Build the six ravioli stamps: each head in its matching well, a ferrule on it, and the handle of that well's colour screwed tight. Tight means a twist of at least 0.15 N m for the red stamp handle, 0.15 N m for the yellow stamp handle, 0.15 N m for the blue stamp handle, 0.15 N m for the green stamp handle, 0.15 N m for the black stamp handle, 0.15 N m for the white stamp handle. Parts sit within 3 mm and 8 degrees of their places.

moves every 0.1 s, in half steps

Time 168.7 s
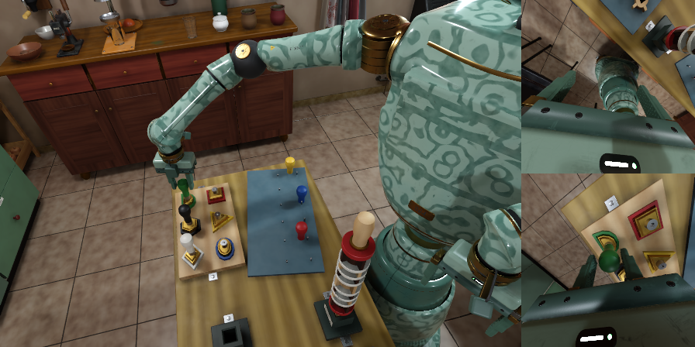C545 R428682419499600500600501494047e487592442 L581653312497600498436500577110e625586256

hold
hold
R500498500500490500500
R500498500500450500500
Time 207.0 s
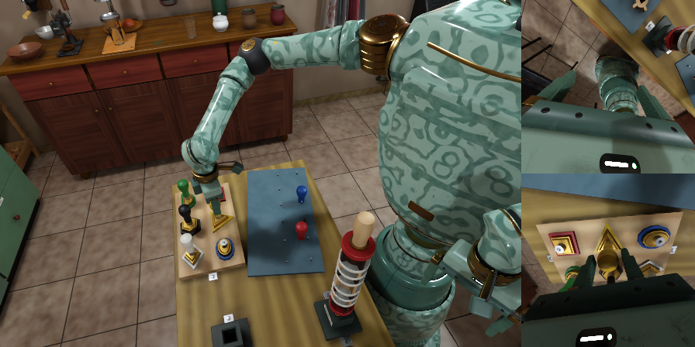C545 R455682398500600501547500412046e490594452 L581653312497600498436500577110e625586256

R502500502498432500460
R502500500498476500460
hold
R500500500500510500500
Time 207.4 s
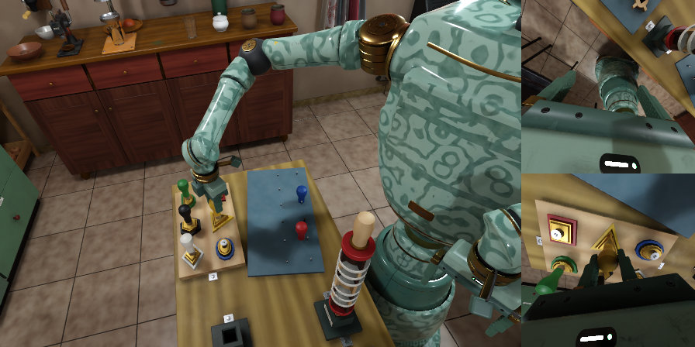C545 R455682398500600500563500423033e490595453 L581653312497600498436500577110e625586256

R500500500500552500500
R500500500500594500500
R500500500500612500500e498492496
R500502500500616502500
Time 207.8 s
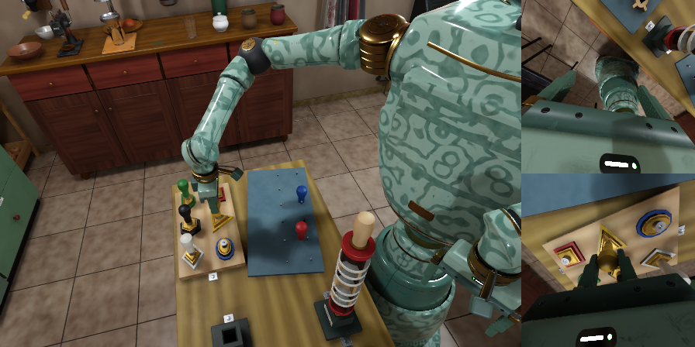C545 R455682398500600500499500400033e490594452 L581653312497600498436500577110e625586256

R502502500500618502500
R502502500500616500500
R500502500500618500500e498494496
R500502500500618500500
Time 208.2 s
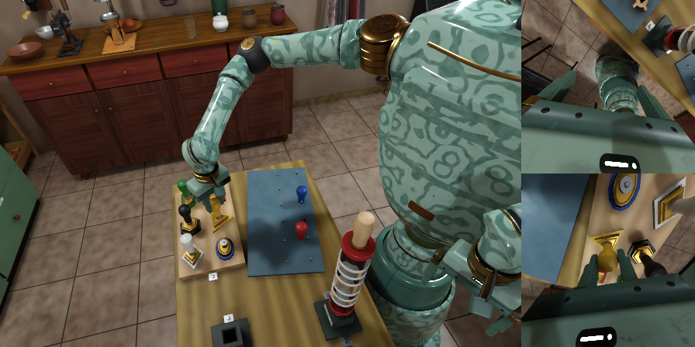C545 R455682398500600500421500439033e490593452 L581653312497600498436500577110e625586256

R500502500500618500500
R500502500500616500500
R500502500500618502500e495492492
R500502500500616502500
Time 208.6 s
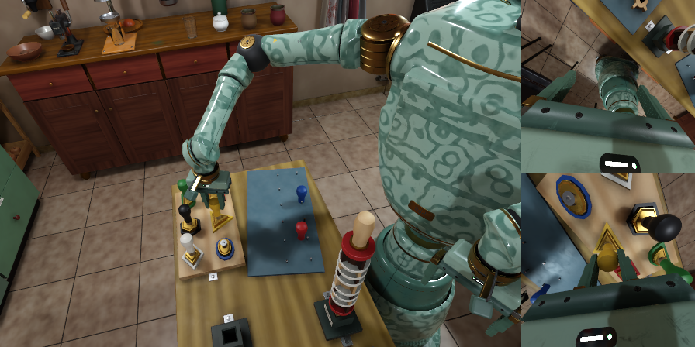C545 R456682398500600500403500523033e489592452 L581653312497600498436500577110e625586256

R500502500500616500500
R498502500500618500500
R498502500500616502500
R500502500502618502500
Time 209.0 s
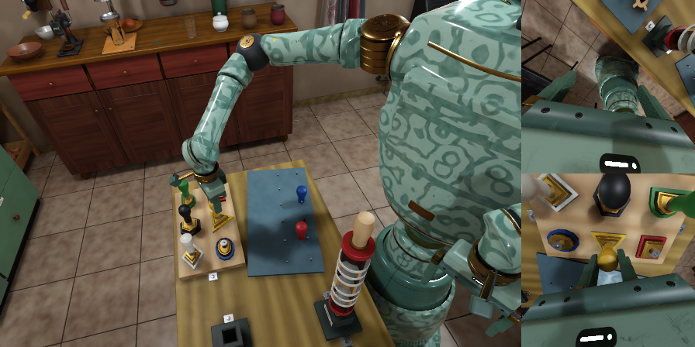C545 R455682398500600500457500590033e489591451 L581653312497600498436500577110e625586256

R500502500502616500500e497492494
R500502500500618500500
R500502500500618502500
R500502500502618502500
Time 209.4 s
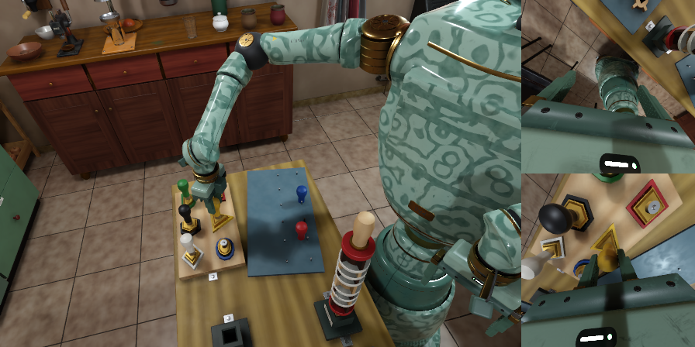C545 R455682398500600500544500590033e489590451 L581653312497600498436500577110e625586256

R500502502502616500500e497490494
R500502502500610500500
R500502502500566500500
R500502502500524500500
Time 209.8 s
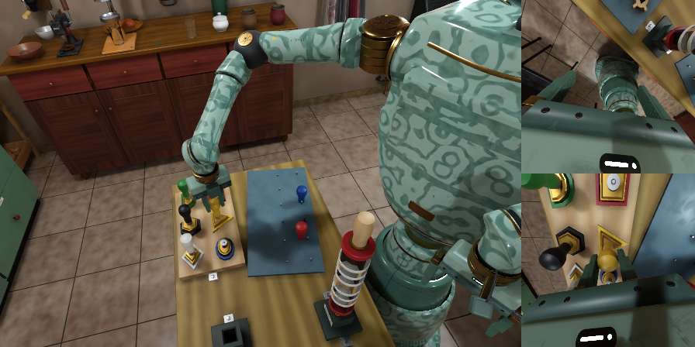C545 R455682398500600500589500546033e488588450 L581653312497600498436500577110e625586256

hold
hold
R500502502500498500513
hold
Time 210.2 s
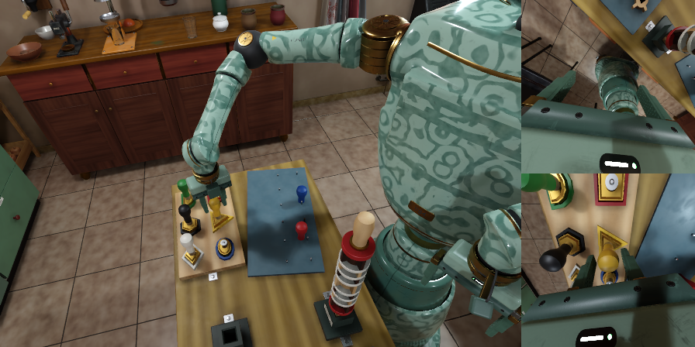C545 R455683398500600500589500546046e488588450 L581653312497600498436500577110e625586256

hold
hold
R500498500500492500500
R500498500500454500500
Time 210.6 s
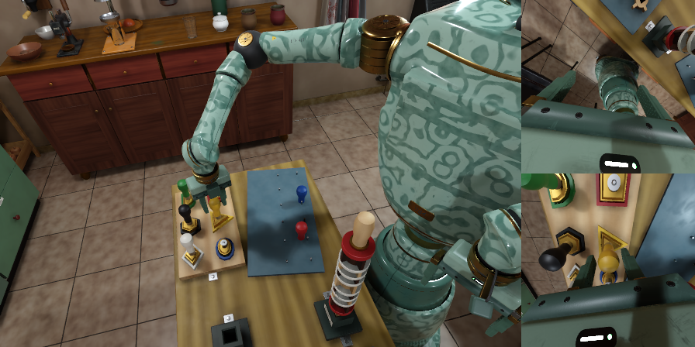C545 R455683398500600500585500552046e488589450 L581653312497600498436500577110e625586256

R502500500500414500500
R502498500500396500500
R500498502500392500500e500500500
R500498500500392500500
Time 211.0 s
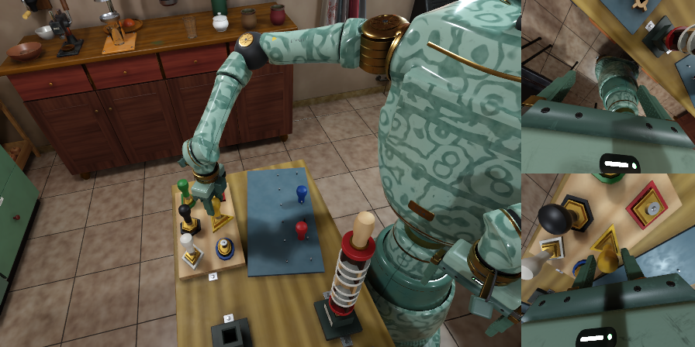C545 R455683398500600500523500597046e488590450 L581653312497600498436500577110e625586256

R500498500500394498500
R502500502500392498500
R500500500500392500500
R500500500500392500500
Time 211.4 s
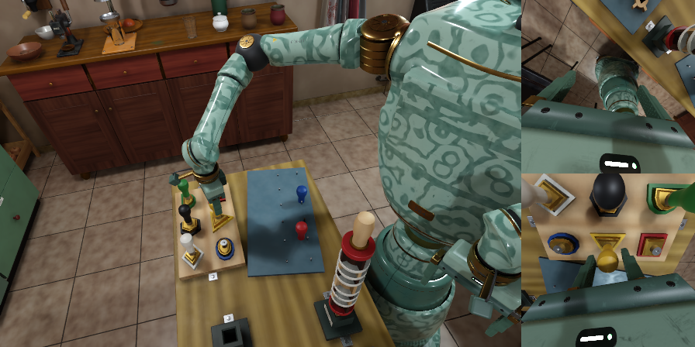C545 R455683398500600500445500583046e489591451 L581653312497600498436500577110e625586256

R500498500500394500500
R500498500500392500500e500502500
R502498500500392500500
R502498500500394500500
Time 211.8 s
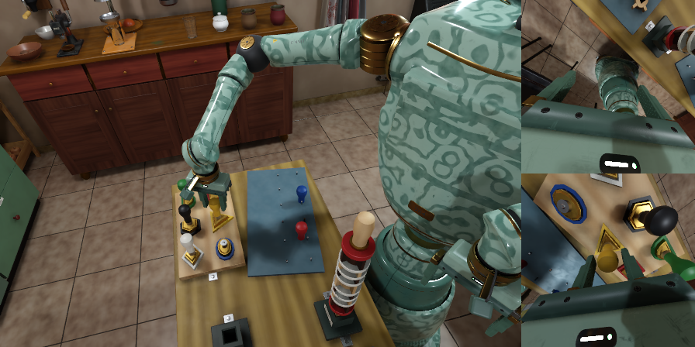C545 R455682398500600500401500516046e489592451 L581653312497600498436500577110e625586256

R500500500500392500500
R500500500500392498500e500500500
R500500502500392498500
R500498500500394500500
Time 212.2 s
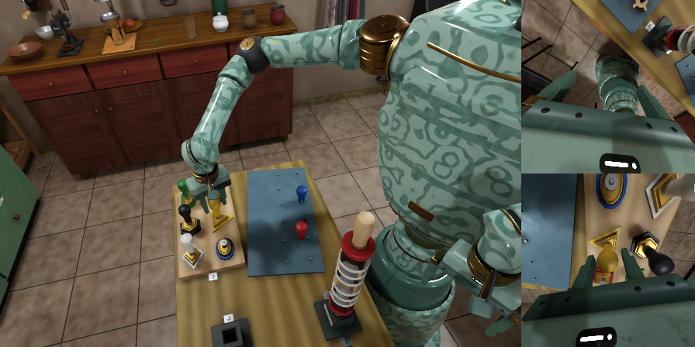C545 R455683398500600500421500439046e489593452 L581653312497600498436500577110e625586256

R500498500500392500500
R502500500498392500500
R502500500498392500500
R500500502500394500500e500498500
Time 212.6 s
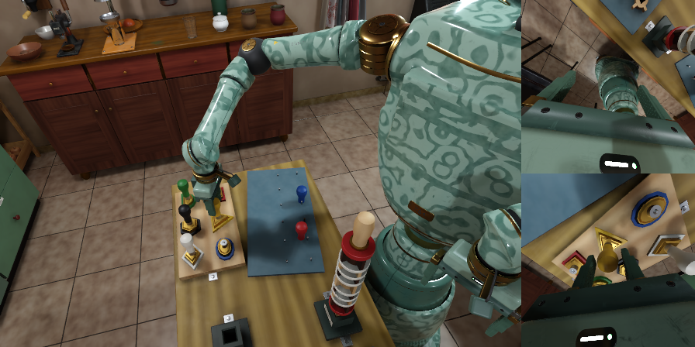C545 R455683398500600500491500400046e490594453 L581653312497600498436500577110e625586256

R500500502500394500500
R500498500500392500500
R502498500500398500460
R500498500500438500460
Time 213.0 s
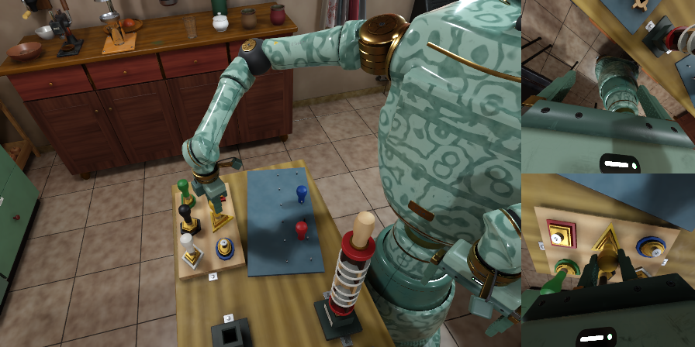C545 R455682398500600500562500421034e490595453 L581653312497600498436500577110e625586256

R500500502500480500490
R500500502500498500490
R500500502500508500490
R500500500500550500500
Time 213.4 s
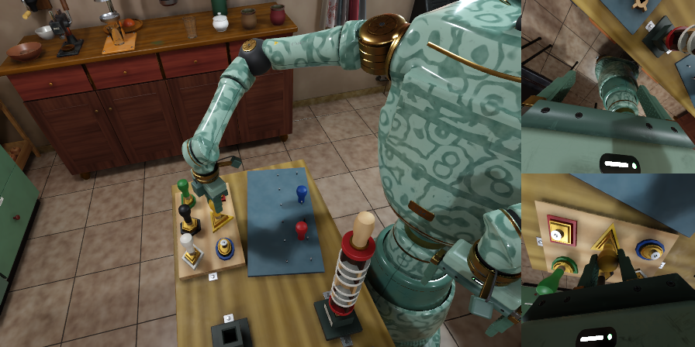C545 R455682398500600500559500419033e490595453 L581653312497600498436500577110e625586256

R500500500500594500500
R502500500500612500500e498492496
R502500500500616500500
R500502500500618500500
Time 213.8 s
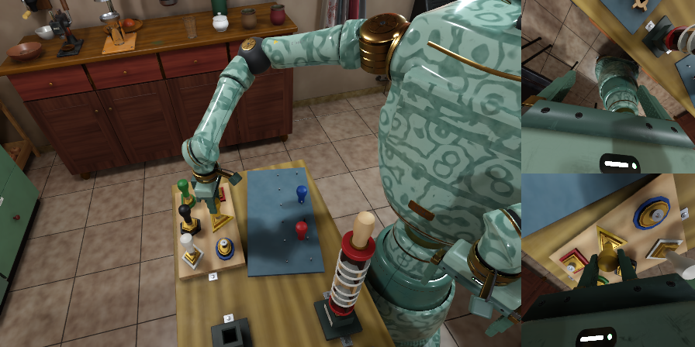C545 R455682398500600500478500403033e490594452 L581653312497600498436500577110e625586256

R500502500500618500500
R500502500502616500500
R500502500502618500500e495492492
R500502500500618502500
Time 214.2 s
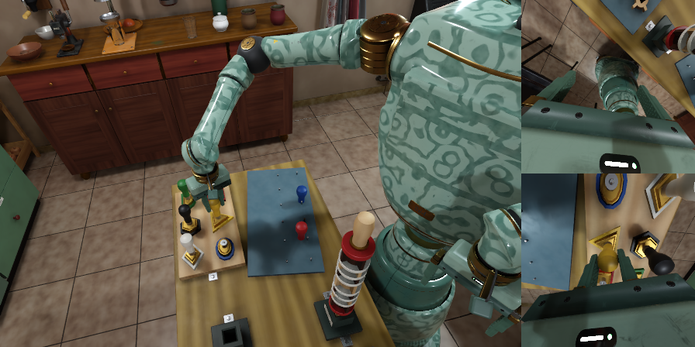C545 R455683398500600500410500456033e489593452 L581653312497600498436500577110e625586256

R500502500500616502500
R500502500500618500500
R500502500500618500500
R500502500500618500500e498492496
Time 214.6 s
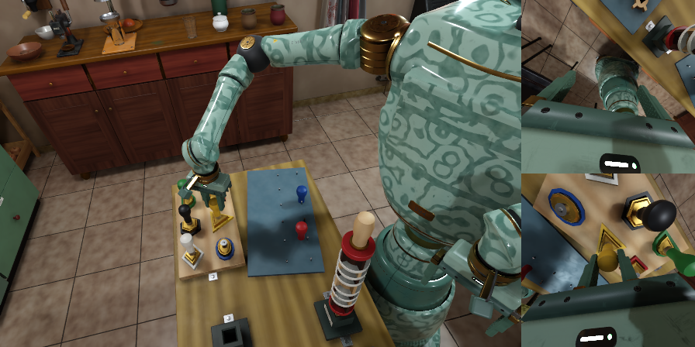C545 R455683398500600500410500544033e489592452 L581653312497600498436500577110e625586256

R500502500500616502500
R500502500500616502500
R500502500500616500500
R498502500500618500500e495492490
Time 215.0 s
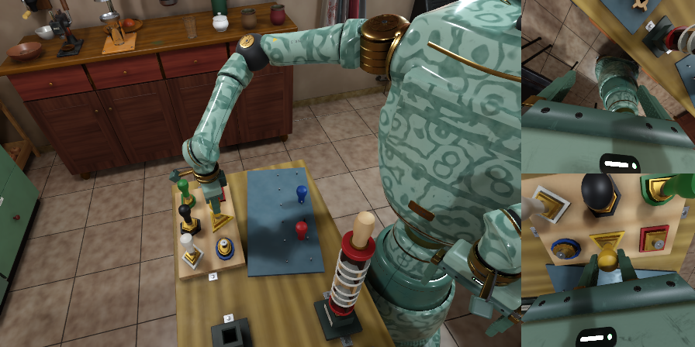C545 R455683398500600499477501597033e489591451 L581653312497600498436500577110e625586256

R500502500502618500500
R500502500502616500500
R500502502500610502500
R500502502500570502500
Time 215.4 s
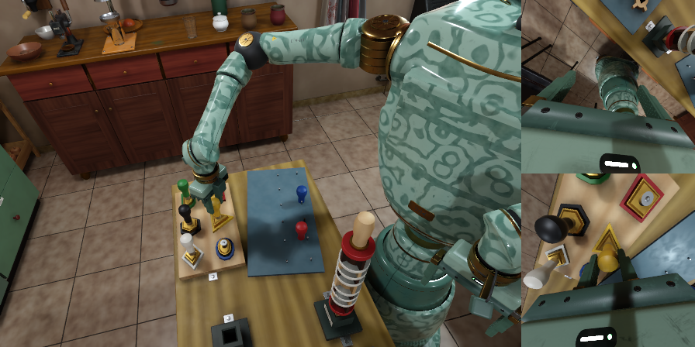C545 R455683398500600500554500584034e488589450 L581653312497600498436500577110e625586256

R500502502500526500500
hold
hold
R500502500500550500500
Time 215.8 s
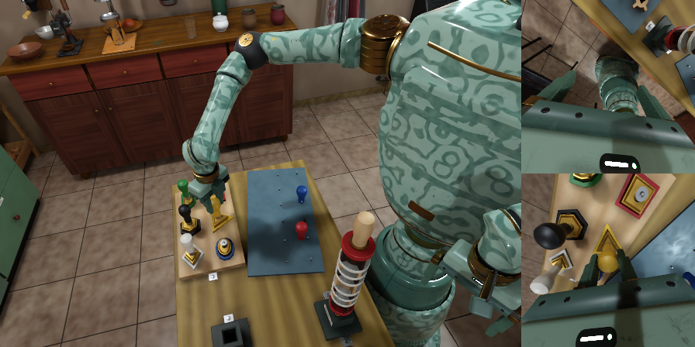C545 R455683398500600500563500578033e488589450 L581653312497600498436500577110e625586256

R500502500500592500500
R500500500500568500500
R500500500500528500500
hold
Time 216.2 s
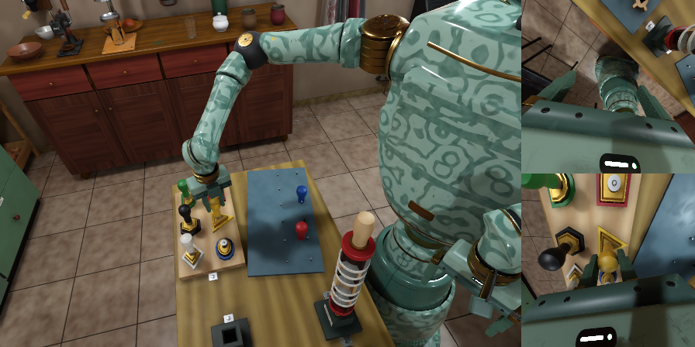C545 R455683398500600500587500549033e488589450 L581653312497600498436500577110e625586256

hold
R500500500500504500517
hold
hold
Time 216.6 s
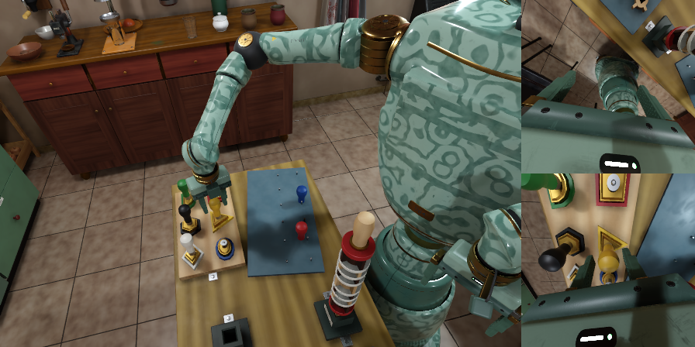C545 R455683398500600500588500547050e488589450 L581653312497600498436500577110e625586256

hold
R500496500
R500484500
R502466500
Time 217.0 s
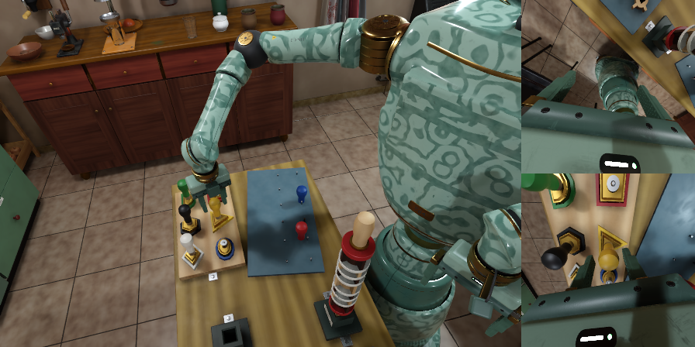C545 R455681398500600500588500547050e488589450 L581653312497600498436500577110e625586256

R502444500e504470520
R508432503500498500500e507466525
R527448509500496500500
R546472513500490500500
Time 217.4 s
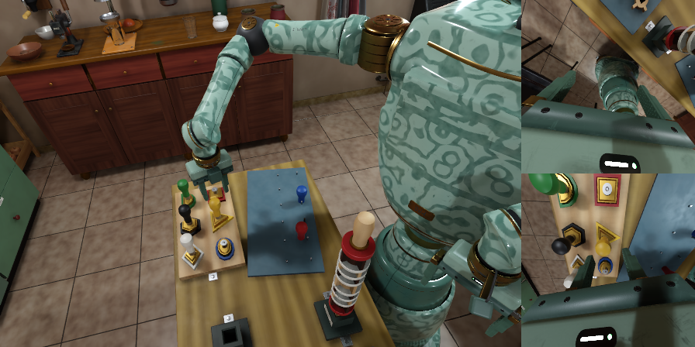C545 R459669399499600500587501549050e490583456 L581653312497600498436500577110e625586256

R554494518500470498500
R556508518500450498500
R558512518502430500500
R558512518502414500500
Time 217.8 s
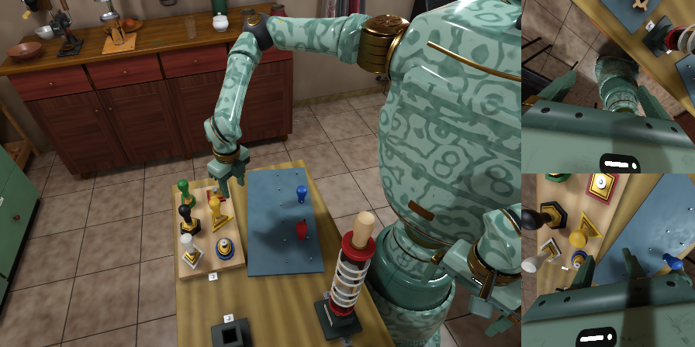C545 R470670403499600500565500576050e494583464 L581653312497600498436500577110e625586256

R558512518500406498500
R558512518500404498500
R558510518500404498500
R558512518500404498500
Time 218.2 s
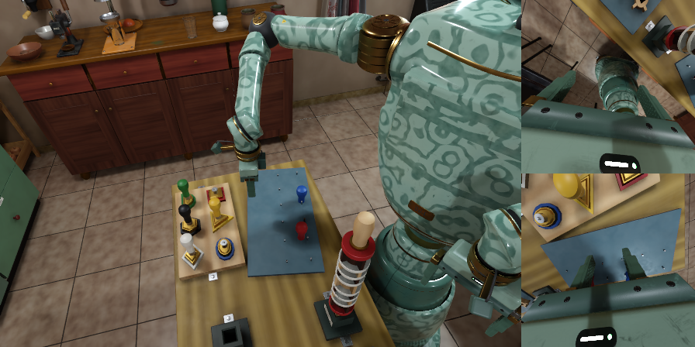C545 R483673407500600500497500600050e497585470 L581653312497600498436500577110e625586256

R558512518500406500500
R558512518500406500500
R558512518502404498500e507498511
R558512518502404498500
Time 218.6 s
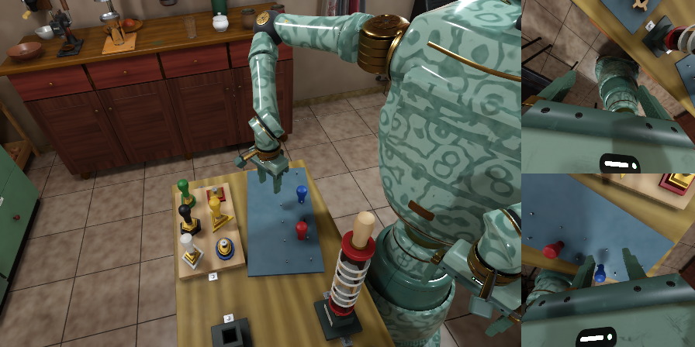C545 R498676411500600500425500566050e500585473 L581653312497600498436500577110e625586256

R556510518500406500500
R558512520500406500500
R558512518500418498500
R558512518500434498500
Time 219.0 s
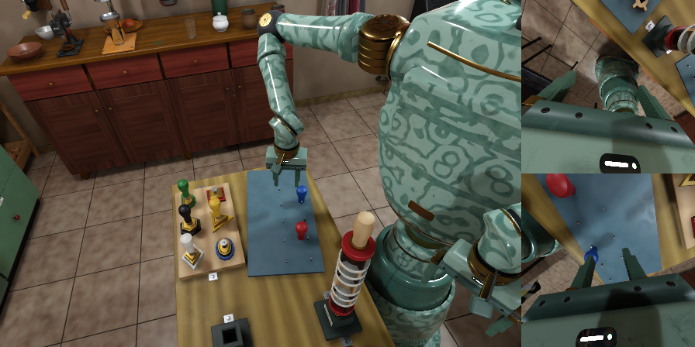C545 R510678415500600500400500506050e503586476 L581653312497600498436500577110e625586256

R556514518500458500500
R554518516500478500500
R539522512
R523526508
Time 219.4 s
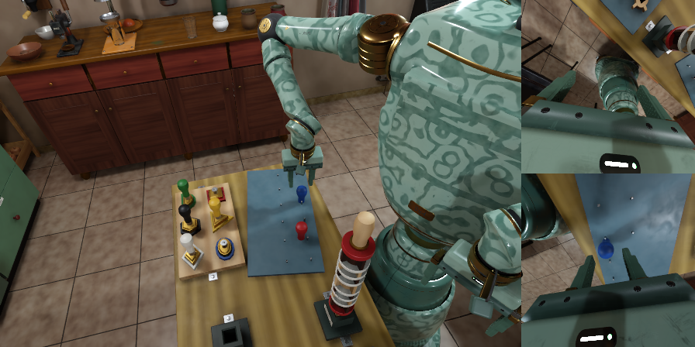C545 R520683418500600500400500491050e503588476 L581653312497600498436500577110e625586256

R510516503500500500500
hold
hold
R500500500
hold
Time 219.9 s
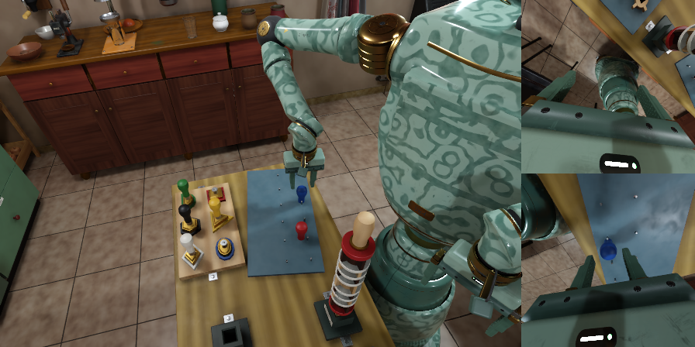C545 R521684418500600500400500490050e502589475 L581653312497600498436500577110e625586256

R500506502
R500514502
R500524502
R500534500
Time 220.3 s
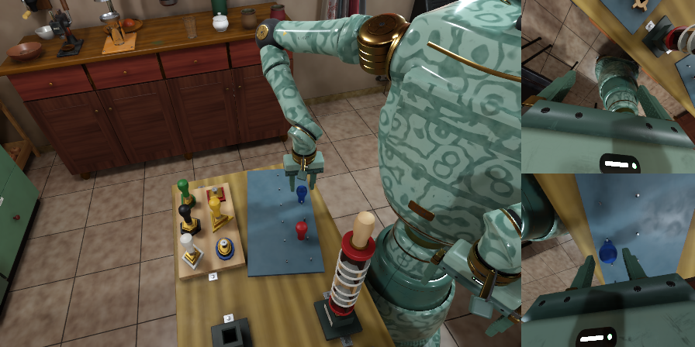C545 R521689418500600500400500490050e501590474 L581653312497600498436500577110e625586256

R500536500
R502530500
R502518500
hold
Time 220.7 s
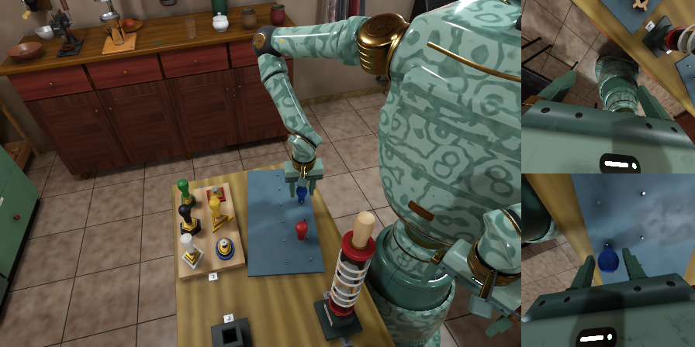C545 R521694418500600500400500490050e499594470 L581653312497600498436500577110e625586256

R500500500
R500500500500500500460
R500500500500500500460
R500498500500500500460
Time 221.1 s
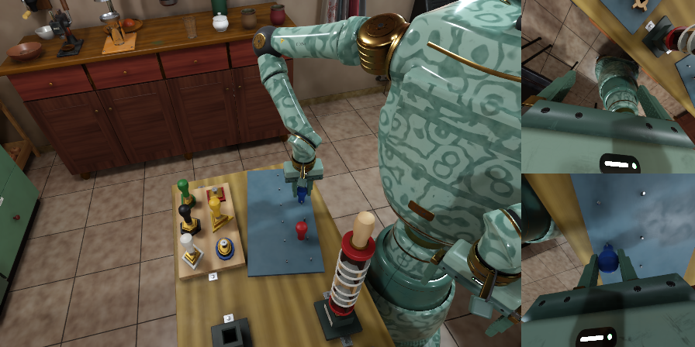C545 R521694418500600500400500490034e499594470 L581653312497600498436500577110e625586256

R500498500500500500490
R500498500500500500490
R500500500500500500490
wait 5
R500482500
